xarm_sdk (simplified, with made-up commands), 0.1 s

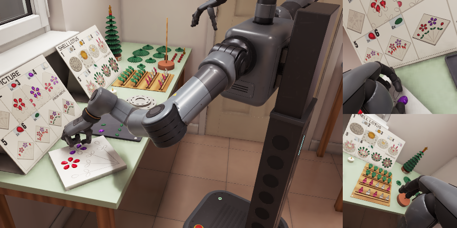R 419 -299 1096, 0 1 -100, 100 0 0, 96, tips 17 -13 122, 29 106 123, 6 107 125, -18 107 121. L 518 447 786, 5 -5 -100, -67 -74 1, 10, tips 17 -28 107, 25 -64 109, 6 -44 66, -13 -41 59. Camera -252 1021 1455, 46 -73 -50, -83 -55 3
right.set_servo_cartesian([418.6, -299.0, 1095.7, -179.8, -0.4, 89.9])
right.set_gripper_position(850)
right.move_thumb(16.9, -12.7, 121.9)
right.move_index(29.1, 106.0, 123.5)
right.move_middle(5.6, 107.0, 124.6)
right.move_ring(-18.0, 106.8, 121.1)
left.set_servo_cartesian([518.4, 447.1, 786.3, 179.7, -4.3, -41.8])
left.set_gripper_position(84)
left.move_thumb(16.7, -27.9, 107.4)
left.move_index(25.5, -63.7, 109.1)
left.move_middle(5.6, -44.2, 66.5)
left.move_ring(-13.4, -41.2, 59.4)

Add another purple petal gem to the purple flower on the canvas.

right.set_servo_cartesian([418.5, -299.0, 1095.7, -179.8, -0.4, 89.9])
right.move_thumb(16.8, -12.7, 121.9)
left.set_servo_cartesian([517.7, 436.4, 804.4, 179.3, -3.9, -46.4])
left.set_gripper_position(81)
left.move_thumb(16.7, -28.6, 107.3)
left.move_index(25.2, -63.4, 109.1)
left.move_middle(5.6, -44.3, 72.6)
left.move_ring(-13.4, -40.3, 64.4)
